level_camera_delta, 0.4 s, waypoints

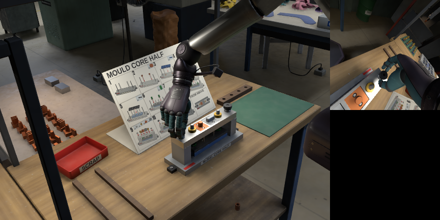R 17 572 855, 0 100 1, -42 1 -91, 34, tips 15 22 124, 24 72 125, 7 71 125, -10 40 66, -22 39 59. Base. Camera 702, -3 50 86, 100 6 0

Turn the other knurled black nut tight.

R498500500500446499499t500500500i500501500m500500501r500500500l500500499 B500500500
